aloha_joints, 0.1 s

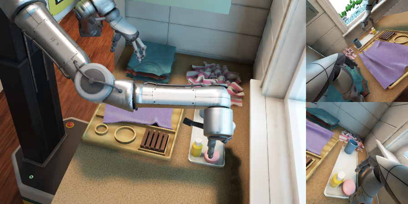R joints 54 29 -30 51 82 -78 -67, 758 -229 69, -1 1 -100, 17 98 1, 68, tips 12 9 134, 26 93 135, 7 93 135, -11 43 72. L joints -1 4 -63 140 -35 -113 42, 335 44 129, 0 0 -100, -100 0 0, 104, tips 9 10 133, 26 -112 135, 6 -113 135, -11 -43 72. Torso joints 826. Base. Camera 782 -1023 943, -21 70 -68, 94 33 5
[-0.021, 0.063, -1.103, 2.448, -0.614, -1.976, 0.733, 1.00, 0.009, 0.010, 0.133, 0.026, -0.112, 0.135, 0.006, -0.113, 0.135, -0.011, -0.043, 0.072, 0.950, 0.510, -0.521, 0.885, 1.426, -1.354, -1.166, 0.66, 0.012, 0.009, 0.134, 0.026, 0.093, 0.135, 0.007, 0.093, 0.135, -0.011, 0.043, 0.072, 0.826, 0.000, 0.000, 0.000]

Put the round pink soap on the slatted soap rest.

[-0.021, 0.063, -1.102, 2.449, -0.612, -1.976, 0.733, 1.00, 0.009, 0.010, 0.133, 0.026, -0.112, 0.135, 0.006, -0.113, 0.135, -0.011, -0.043, 0.072, 0.954, 0.505, -0.524, 0.871, 1.421, -1.348, -1.174, 0.66, 0.012, 0.009, 0.134, 0.026, 0.093, 0.135, 0.007, 0.093, 0.135, -0.011, 0.043, 0.072, 0.826, 0.000, 0.000, 0.000]
